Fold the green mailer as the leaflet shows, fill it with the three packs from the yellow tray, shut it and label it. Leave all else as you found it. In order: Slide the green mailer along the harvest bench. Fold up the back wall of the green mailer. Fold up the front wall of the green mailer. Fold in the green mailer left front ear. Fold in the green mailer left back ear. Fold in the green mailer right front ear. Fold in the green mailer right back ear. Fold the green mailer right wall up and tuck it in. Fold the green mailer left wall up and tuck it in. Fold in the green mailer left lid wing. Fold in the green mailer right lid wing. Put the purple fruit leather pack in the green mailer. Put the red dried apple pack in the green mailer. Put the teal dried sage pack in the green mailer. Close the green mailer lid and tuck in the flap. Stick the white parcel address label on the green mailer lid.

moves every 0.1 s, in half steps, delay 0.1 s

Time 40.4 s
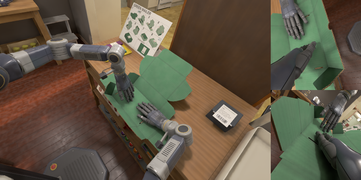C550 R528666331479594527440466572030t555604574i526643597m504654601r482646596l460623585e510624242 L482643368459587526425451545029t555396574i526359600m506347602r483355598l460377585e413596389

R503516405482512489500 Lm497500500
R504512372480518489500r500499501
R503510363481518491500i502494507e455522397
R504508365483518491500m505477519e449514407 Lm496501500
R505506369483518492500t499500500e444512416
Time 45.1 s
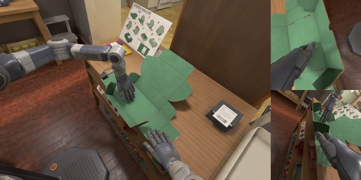C550 R533648283495599513468486594029t555604575i527643597m504654602r482644597l460623585e494627205 L483643367459587526425451544029t555396574i526358599m504346602r483355598l460377585e413596389

R583536546515520502500 Lm502509509
R598544555518524503500e531498543 Lm502508508
R598544555518526503500e535494546
R596542557515524502500e537492556 Lm501509508
R588542566513520500500e541486567
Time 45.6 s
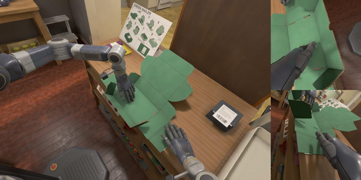C550 R558659297496596528489471595029t555604575i527643596m504654602r482644597l460623585e503627217 L483643367459587526425451544029t555396574i526358599m505347602r483355598l460377585e413596389

R566538581510512499500e541480575
R539530589 Lm501510510
R503510572501502498500
R475490543 Lm501510510
R469478507
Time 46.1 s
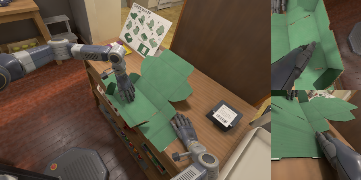C550 R565665316497595532495468594030t555604575i527643597m504654602r482644597l460623585e508624231 L483643367459587526425452545029t555396574i526358599m505347602r483355598l460377585e413596389

R472468481499500498500i500501500
R471464473496496499500
R470462476491490498500i500500501 Lm501510511
R469462480487488498500i501500500
R466464485485486498500i501499501e516474483 Lm501509510
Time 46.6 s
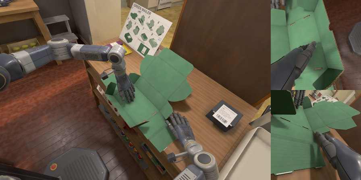C550 R558655310498596526489474596030t555604575i526643597m504654602r482644597l460623585e507624224 L483643367459587526425451545029t555396574i527358599m504347602r483355598l460377585e413596389

R461466495483482499500i501498502 Li500498497
R459468504482482497500i501500500 Lm502508508
R460470518480482496500i501501498 Lm502510509
R463472530480482496500i501501498 Lm502509509
R466480541487484498500i502502498 Lm502509509
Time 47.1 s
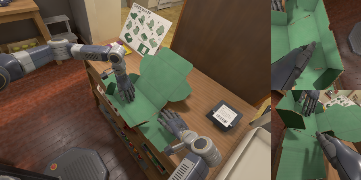C550 R548647311498600509473491596029t555604575i526642598m503653602r482644597l460623585e513616225 L483643367459587526425451545029t555396574i526359600m504347602r483355598l460377585e413596389

R472490546493490498500
R476502547i500500499m502501499
R482508545i499500499 Lm501509509
R490508528i499500500
R500502506500500500500
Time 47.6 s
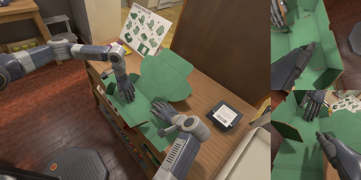C550 R542647322498600505469495595030t555604575i527644596m505654602r482644597l460623585e515615233 L483643367459587526425451545029t555396574i526359600m505347602r483355598l460377585e413596389

R518500476m500500499e503492489
R538498451e503488476 Lm501508508
R546500438
R546500438
R545498441m500500501
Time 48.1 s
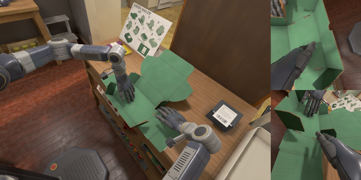C550 R552647310498600506469494595030t555604575i527644597m505654601r482644597l460623585e515613227 L483643367459587526425451545029t555396574i526359600m504347602r483355598l460377585e412596389

R542498446
R526500467
hold
hold
hold
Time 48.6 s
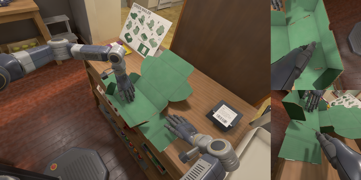C550 R558647303498600505469494595030t555604575i527644597m505654602r482644597l460623585e515612226 L483643367459587526425451545029t555396574i526359600m504347602r483355598l460377585e413596389

R475502451512498505500e474524454
R451506404524496510500e441552415
R441510386530496510500e421566415 Lm500509509
R435516394531498512500e411568432
R420536426529500512500e400574457
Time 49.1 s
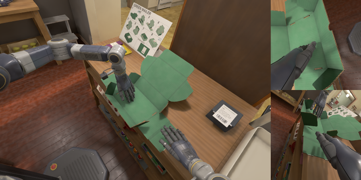C550 R546650281491596525468473591030t555604575i527644597m505654602r482644597l460623585e499625208 L483643367459587526425451544029t555396574i526359600m504347602r483355598l460377585e413596389

R406556457528500510500e386580482
R398564478528502510500e378580505
R399568490526504509500
R420570503523510508500 Lm502508509
R446572514521516506500
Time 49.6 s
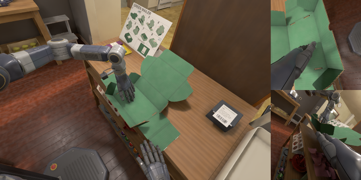C550 R521666276486586550475448582030t555604575i527644597m505654602r482644597l460623585e466645211 L483643367459587526425451545029t555396574i526359600m504347602r483355598l460377585e413596389

R471570523518522505500e424538573
R488562531514526504500e439530583 Lm502508508
R504538534507528502500e456520576 Lm502507507
R515512537502528501500e468512560
R517490530500522500500e478506544 Lm501508508
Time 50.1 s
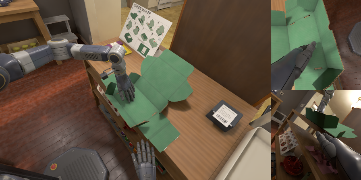C550 R520679285497579561497439579030t555604575i527644597m505654602r482644597l460623585e451653231 L483643367459587526425451544029t555396574i526359600m505346601r483355598l460377585e413596389

R513476521499516498500 Lm501509509
R509462510496506499500
R507454502494496500500
R511450503490490501500m499501498r499499501
R514448504484484501500m499501498r500501500
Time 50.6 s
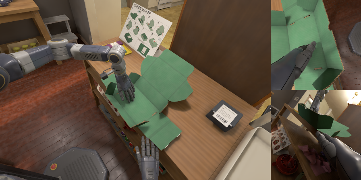C550 R523669288499582557499443582029t555604575i527644597m505651605r482644598l460622586e453652230 L483643367459587526425451544029t555396574i526359600m504346602r483355598l460377585e413596389

R511448503477482499500m498501498
R511450503472480498500m499503496
R509450508472480496500m499505495
R508450512471480494500m499506494
R505452517471480494500m499505494r500500499
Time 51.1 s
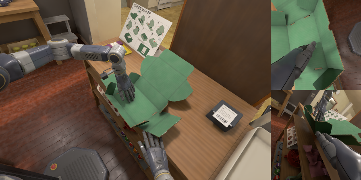C550 R526657288493594533481467592028t555604575i527644597m504651605r483645598l460623585e475645216 L483643367459587526425451544029t555396574i526358600m504347602r483355598l460377585e413596389

R501454525473480493500m500505494e589450484
R493460533475482493500m501506493r500500499e582452495
R489464539474486491500
R483468542472488490500m501505493r500500501
R480474539472490490500
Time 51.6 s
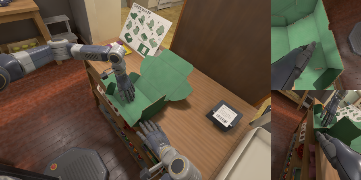C550 R525646296498600506465494593029t555604575i527644597m504653603r483645597l460623585e497632217 L483643367459587526425451544029t555396574i526358599m503347602r483355598l460377585e413596389

R485484525481496493500m500505494 Lm503508508
R494496508496500499500
R504512486514502504500r500500499
R512526469528506510500m501505494
R513532461531510512500r500500499 Lm503507508
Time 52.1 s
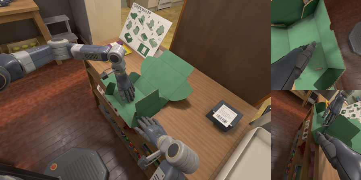C550 R525647296497600508465492593031t555604575i527644597m503656599r483645597l460623585e496633216 L483643368459587526424452544029t555396574i526358599m504347602r483355598l460377585e412596389

R509536460529516508500
R502540466529518508500 Lm504507508
R497544470529518508500 Lm504507507
R491546463529512508500m501498502 Lm504508508
R482544453529502508500m500497504
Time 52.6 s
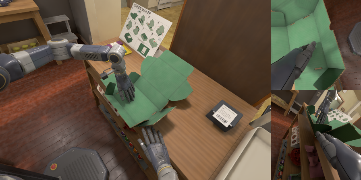C550 R525658287492593537481462590032t555604575i527644597m505657598r483645597l460623585e472646217 L483643368459587526424451544029t555396574i526358599m504347602r483355598l460377585e413596389

R474532435526480509500m500497504e471506494 Lm504507507
R471512423519464507500e509486472
R474464449502470501500e524480470
R479416485488482495500e535476471
R481396508481488491500e550464456
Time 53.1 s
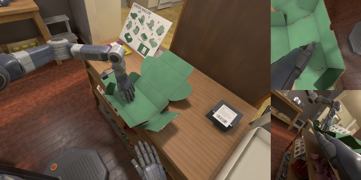C550 R519653274481588544465452580030t555604575i527644597m505654601r483645597l460623585e472644212 L483643367459587526424451544029t555396574i526358599m504347602r483355598l460377585e412596389

R484396517481490493500e565446445 Lm504507506
R491402534486490494500e579436456
R498408551488490495500e589434482
R502414562490492495500e592436508 Lm504508508
R505418567490492495500e593434525
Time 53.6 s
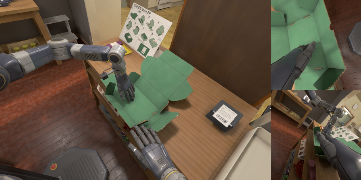C550 R517627284484594529454467583030t555604575i527644597m505654602r483645597l460623585e494627204 L483643368459587526424451544029t555396574i526358599m504347601r483355598l460377585e413596389

R508418569493492496500e590428538 Lm504508508
R507424565493492496500
R504454541 Lm503508509
R500484513499498498500
hold
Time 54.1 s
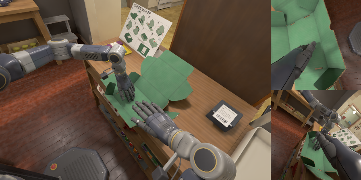C550 R519612296485596522449473582030t555604575i527644597m505654602r483645597l460623585e510613212 L483643368459587526424451544029t555396574i526358599m505347602r483355598l460377585e412596389

Lm503507508
hold
hold
Lm504506507
R499502498 Lm504506506
hold
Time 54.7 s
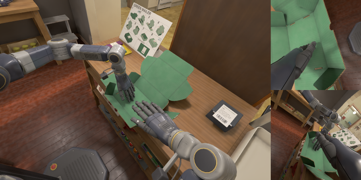C550 R519612296485596523449473581030t555604575i527644597m505654602r483645597l460623585e510614212 L483643368459587526425451544029t555396574i526358599m505346602r483355598l460377585e412596389

Lm503506506
hold
hold
Rt504498501i500498502m500499501
Rt519481511i498490511m499493507r500498503 Lm503504503
Rt521453530i496478520m499483515r502490510l502497504 Lm503504503
